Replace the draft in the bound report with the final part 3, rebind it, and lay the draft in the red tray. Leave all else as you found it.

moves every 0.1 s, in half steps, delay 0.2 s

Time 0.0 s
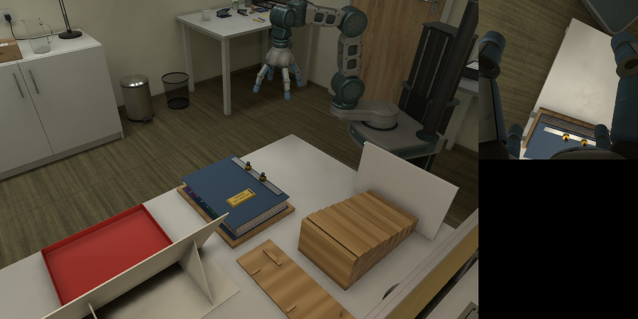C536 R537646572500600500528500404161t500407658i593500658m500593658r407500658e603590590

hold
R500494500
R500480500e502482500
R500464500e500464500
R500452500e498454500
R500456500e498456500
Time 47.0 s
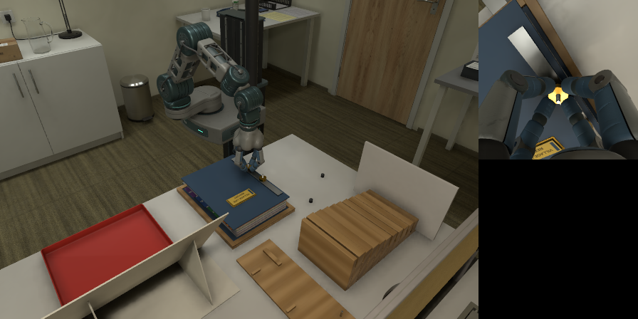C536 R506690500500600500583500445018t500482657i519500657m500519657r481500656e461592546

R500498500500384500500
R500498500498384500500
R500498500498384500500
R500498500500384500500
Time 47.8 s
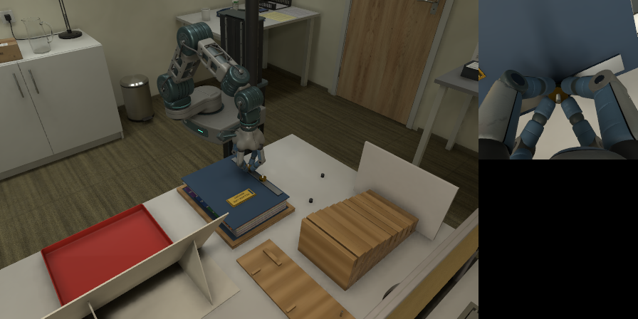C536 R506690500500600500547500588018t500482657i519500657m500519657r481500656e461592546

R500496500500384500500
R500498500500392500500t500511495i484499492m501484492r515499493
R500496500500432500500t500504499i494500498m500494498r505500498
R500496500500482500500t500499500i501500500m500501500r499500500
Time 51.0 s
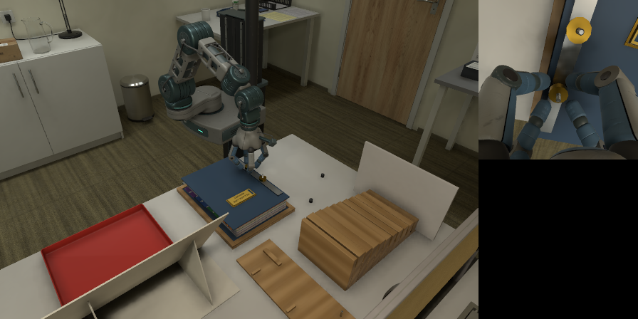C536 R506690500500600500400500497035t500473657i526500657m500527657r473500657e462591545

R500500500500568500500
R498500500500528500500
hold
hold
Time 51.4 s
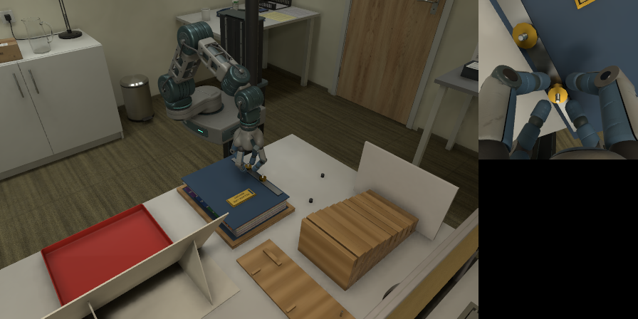C536 R505690500500600500416500555035t500473657i526500657m500527657r473500657e462591546

R500500500500496500500t500506500i495500500m500495500r506500500
Rt500510500m500490500r510500500
R500500500500496498500t500507500i495500500r505500500
R500500500500490498500t500505500i495500500m500496500r505500500
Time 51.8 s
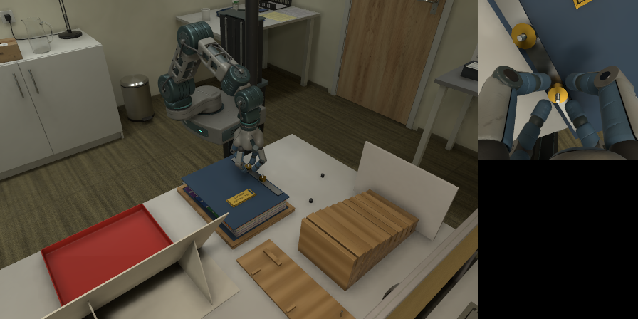C536 R506690500500600500416500555031t500476657i525500658m500525657r475500658e462591546

R500500500500454500500t500499500i495500500m500501500r500500499
R500500500500416500500t500504498i496500498m500495498r505500498
R500500500500394500500t500509495i489500494m500485493r514500493
R498500500500386500500t500515493i481500489m500478489r521500489
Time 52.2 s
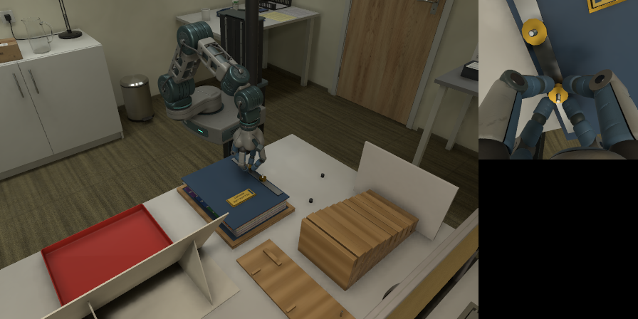C536 R506690500500600500406500534023t500480658i520500658m500521658r479500658e461591546

R500498500500384500500t500515492i479500488m500477487r523500487
R500498500500384500500m500478488r522500488
R500498500500384500500
R500498500500384500500t500514493
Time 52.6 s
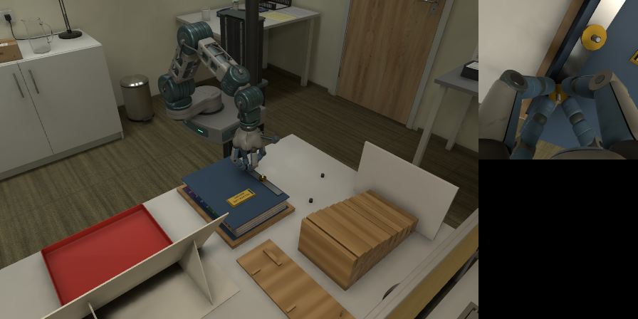C536 R506690500500600500411500455018t500482657i519500657m500519657r481500657e461591546

R500498500500384500500
R500498500500386500500
R500498500500386500500
R500498500500384500500e496504503
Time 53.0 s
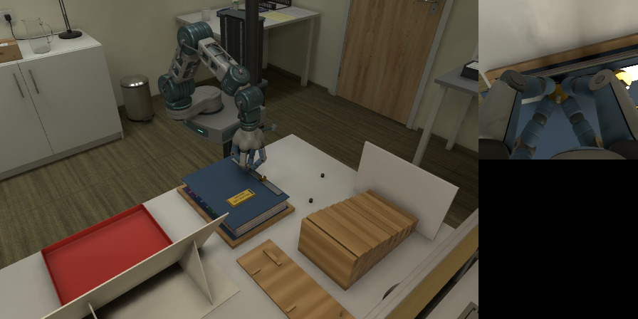C536 R506690500500600500473500404018t500482657i519500656m500519657r481500657e462591546

R500498500500384500500
R500498500500384500500
R500498500500384500500
R500496500500384500500
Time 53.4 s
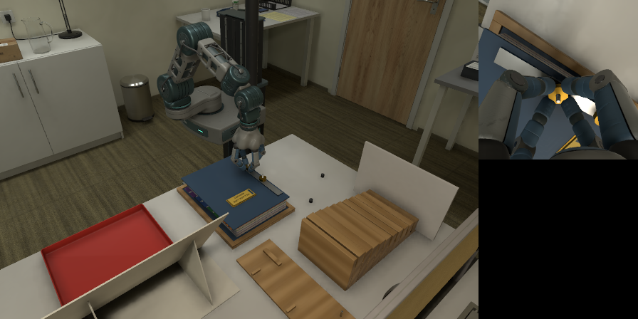C536 R506690500500600500562500422018t500482657i519500656m500519657r481500657e461592546

R500498500500384500500
R500498500500386500500
R500496500500386500500
R500496500500384500500
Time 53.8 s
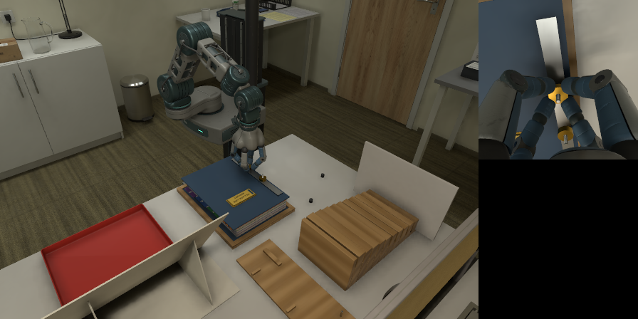C536 R506690500500600500599500483018t500482657i519500656m500519657r481500657e461592546

R500498500498384500500
R500498500498384500500e498506502
R500496500500384500500
R500496500500384500500i481499489
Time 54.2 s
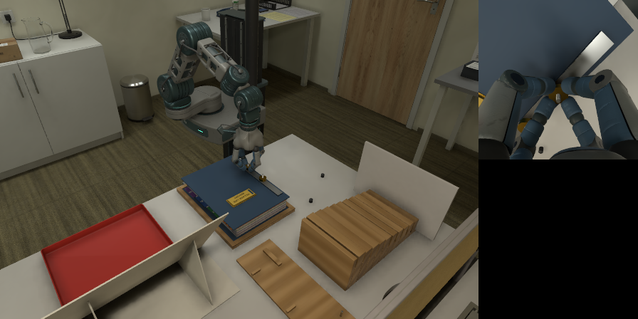C536 R506690500500600500579500562018t500482657i519500656m500519657r481500657e461592546

R500498500498384500500
R500496500498386500500
R500496500500386500500
R500496500500392500500t500511495i485500493m501483491r517500492
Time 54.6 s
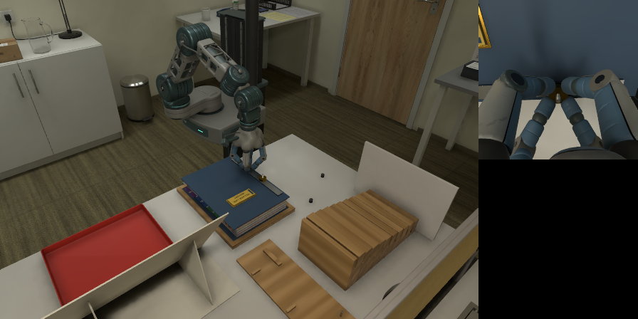C536 R506690500500600500507500600018t500482657i519500656m500519657r481500657e461592546

R500496500498432500500t500504499i495500498m500494498r506500498
R500496500498482500500t500499500i501500500m500501500r499500500
R500498500500544500500t500497500i503500500m500503500r497500500
R500498500500590500500t500495499i505500499m500505499r495500499
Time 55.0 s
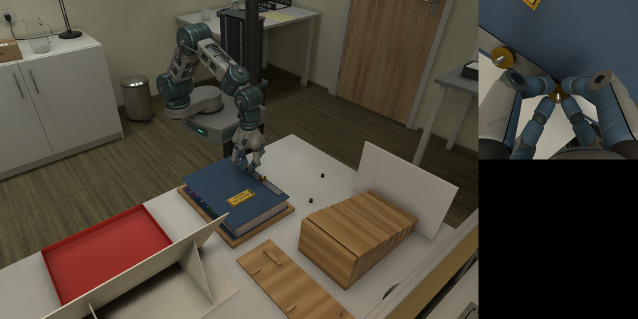C536 R506690500500600500449500586020t500481657i519500657m500520658r481500657e461592546

R500500502500612500500t500493500i507500500m500506500r494500500
R500500500500616500500m500506499r495500500e500502500
R498500500500616500500t500497501i503500501m500503500
R498500500500614500500
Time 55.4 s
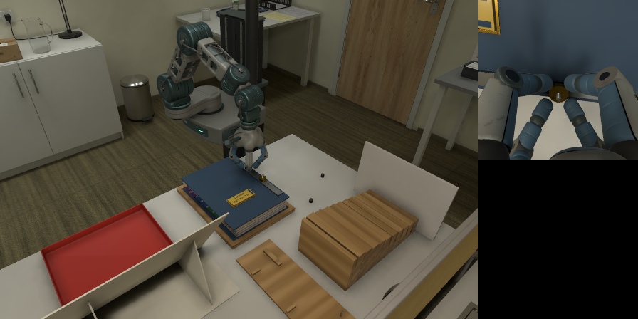C536 R506690500500600499509501600031t500475657i525500657m500525657r475500657e461592546

R500500502500614500500
R500500500502616500500
R500500500502616500500
R500500500500614500500e496504503
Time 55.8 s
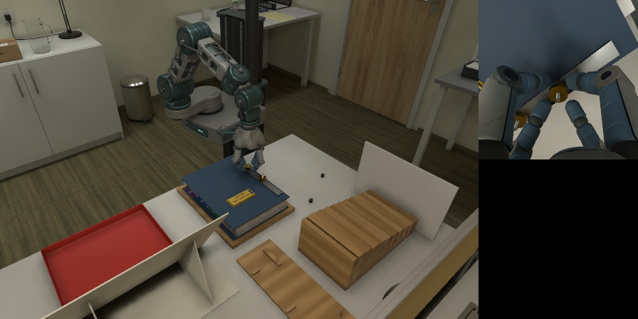C536 R506690500500600499580501560035t500473658i527500658m500527657r473500657e461592546

R500500500500614500500
R498500500500616498500
R500500500500616498500
R500500500500614500500
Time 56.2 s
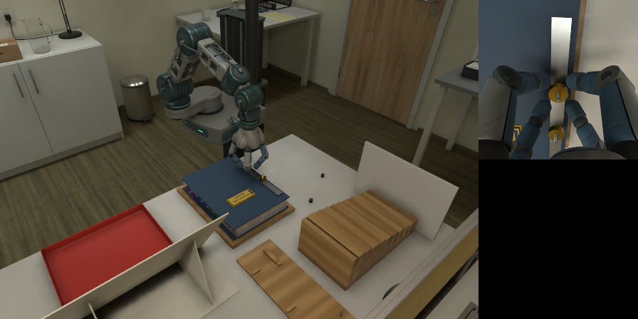C536 R506690500500600500598500481035t500473658i527500658m500527657r473500657e461592546

R500500500500614500500
R500500500500614500500
R500498500500616500500
R500498500502616498500
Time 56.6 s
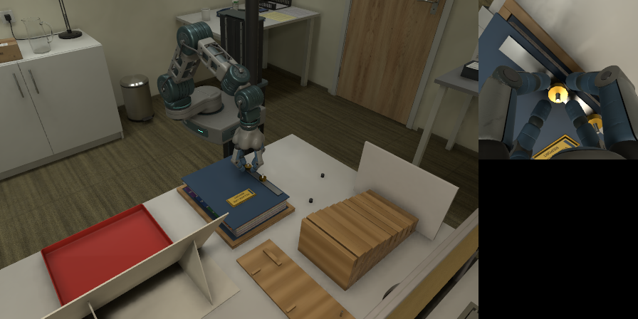C536 R506690500500600499552500415035t500473658i527500658m500527657r473500657e461591546

R500500500500614498500
R498500500500614500500
R500500500500616500500e498506500
R500500500500616500500
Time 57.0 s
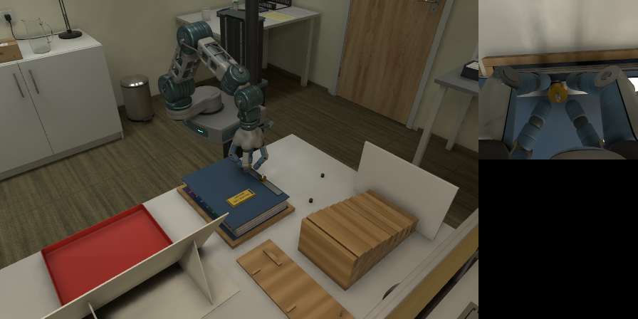C536 R506690500500600500472500404035t500473658i527500658m500527657r473500657e461591546

R498500500500614498500
R500500502500614498500
R500500500500616500500
R500498500500616500500
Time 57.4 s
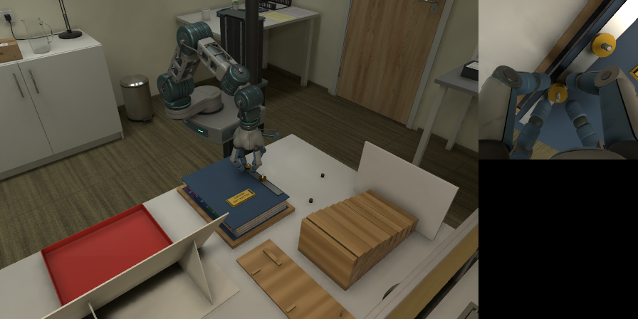C536 R506690500500600500410500456035t500473658i527500658m500527657r473500657e461591546

R500500500500614500500
R500500500500606500500
R500500500500568500500
R500500500500528500500
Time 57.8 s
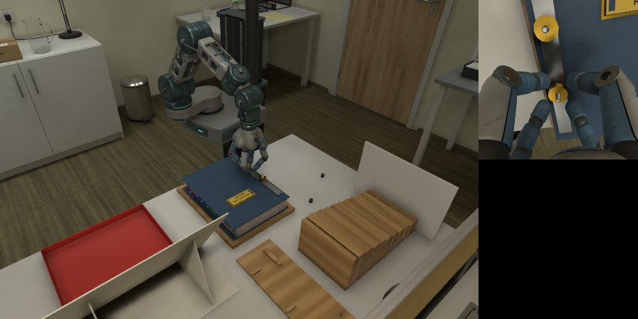C536 R506690500500600500407500537035t500473658i527500658m500527657r473500657e461591546

hold
hold
R500500500500496500500t500505500i494500500m500495500r506500500
Ri490500500m500489500r510500500
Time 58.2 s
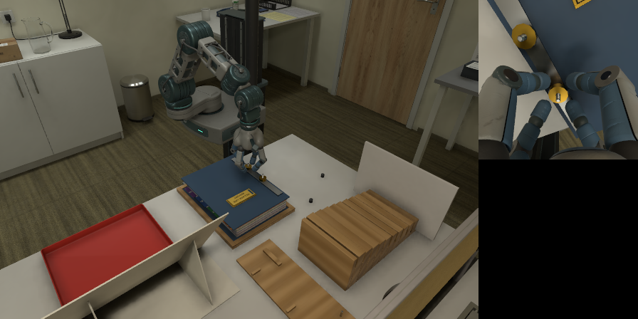C536 R506690500500600500417500556035t500473658i527500658m500527657r473500657e462591546

R500500500500496500500t500505500i495500500m500490500r507500500
R500500500500490500500t500506500i495500500m500495500r505500500
R500500500500454500500t500505500i500500499m500501500r500500499
R500502500500416500500t500505497i490500495m500491495r510500495
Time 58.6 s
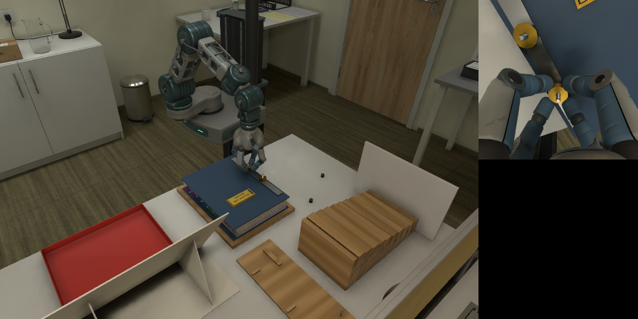C536 R506690500500600500415500553024t500478658i521500658m500520658r479500658e462591546

R500502500500394500500t500509494i482500491m500481490r518500491
R498500500500386500500t500513492i477500487m500475486r524500487
R498498500500384500500i478500488
R500498500500384500500t500512494m500477488e493506505
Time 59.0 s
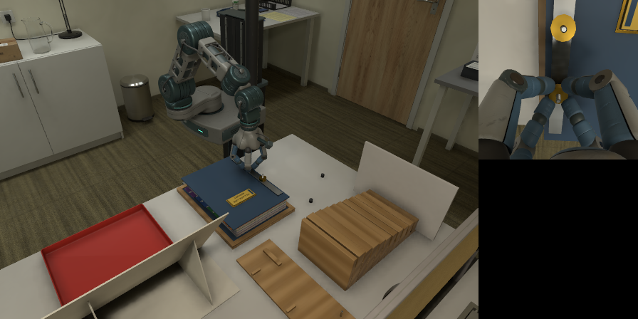C536 R506690500500600500400500496019t500481656i519500657m500519657r481500657e462591546

R500498500500384500500m500478488
R500498500500384500500
R500498500500384500500
R500498500500384500500
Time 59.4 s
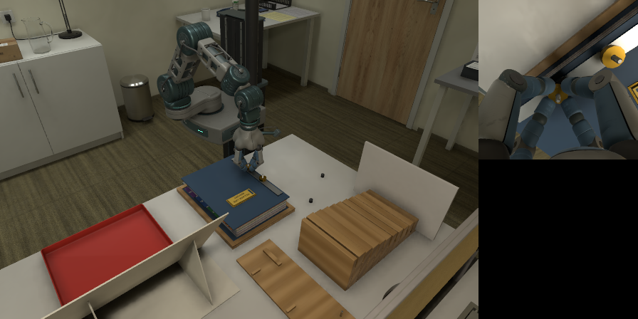C536 R506690500500600500437500423018t500481656i518500657m500519657r481500657e461592546

R500498500500386500500
R500498500500386500500
R500498500500384500500
R500498500500384500500
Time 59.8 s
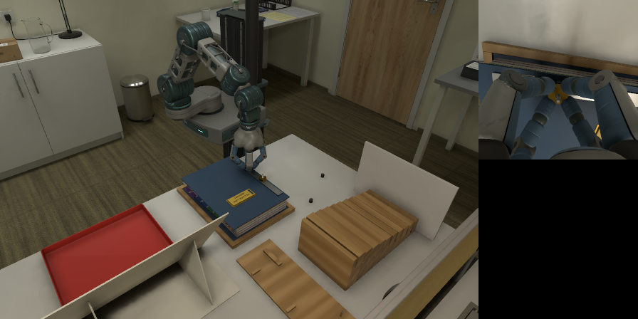C536 R506690500500600499514499401018t500481656i518500657m500519657r481500657e461591546

R500498500500384502500
R500498500500384502500
R500498500500384500500
R500498500500386500500
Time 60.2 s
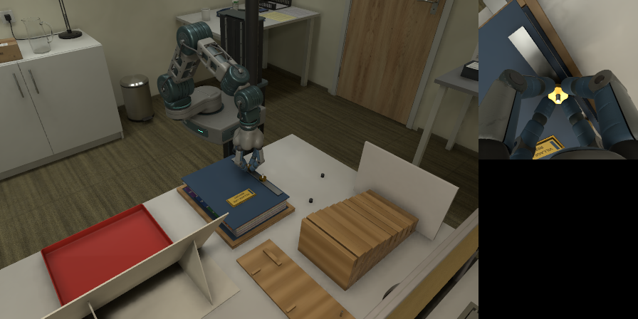C536 R506690500500600500589500454018t500481656i518500657m500519657r481500657e461591546

R500498500500386500500i479501489r522501488
R500500500500384500500
R500500500498384500500e498508502
R500498500498384500500
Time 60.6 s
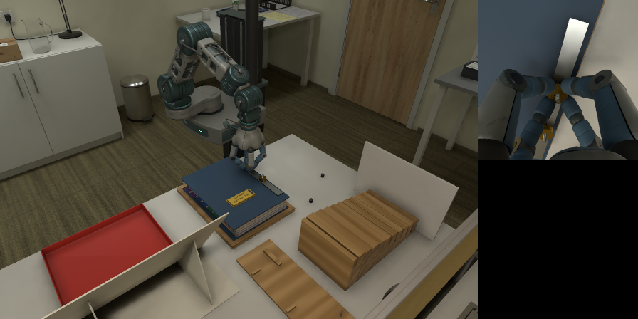C536 R506690500500600500597500524018t500481656i518500657m500519657r481500657e461591546

R500498500500384500500i479501488r522501488
R500500500500384500500i479501489r522501488
R500500500498384500500i479501489r522501488
R500500500498384500500i479501489r522501488
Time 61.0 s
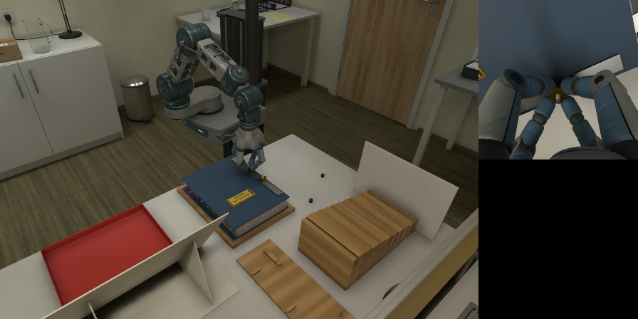C536 R506690500500600500547499588018t500481656i518500657m500519657r481500657e461592546

R500500500500386500500i479502489r522502488
R500500500500394500500t500509496i484501492m500483491r517501492
R500500500500432500500t500503499i494500498m500494498r506500498
R500498500500482500500t500499500i501500500m500501500r499500500
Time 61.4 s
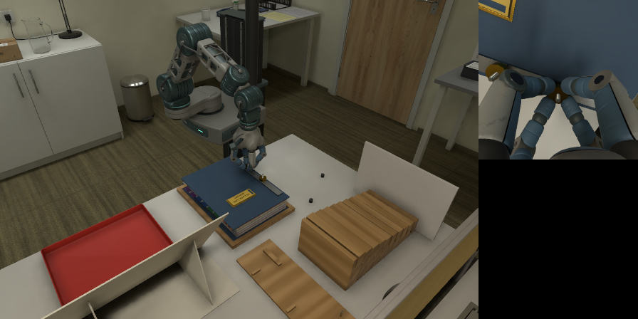C536 R506690500500600500467500594018t500481656i518500657m500519657r481500657e461592546

R500500500500544500500t500497500i503500500m500503500r497500500
R500500500500590500500t500495499i505500499m500505499r495500499
R500500500500612500500t500493500i507500499m500506499r494500499
R500500500500616500500i506500500m500506500r495500500e496502503
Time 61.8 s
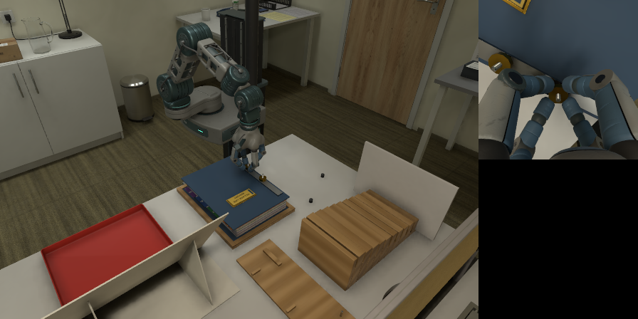C536 R506690500500600500468500595024t500479657i521500657m500521658r479500657e461592546

R500500500500616500500t500497501m500503500
R498500500500614500500i501500501
R500500500500614500500
R500500500500616500500
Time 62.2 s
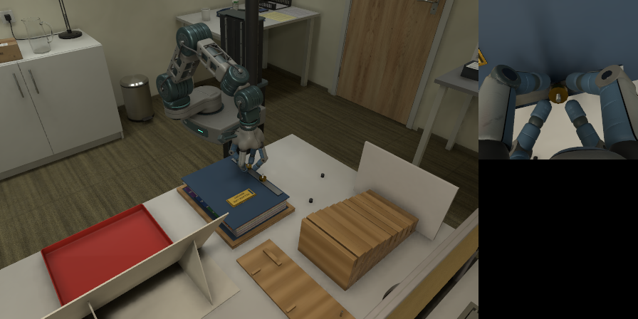C536 R506690500500600500549500587035t500473657i527500657m500527657r474500657e461592546

R500500500500616500500
R500500500500614500500
R500500500502614500500
R500500500502616500500e496502501
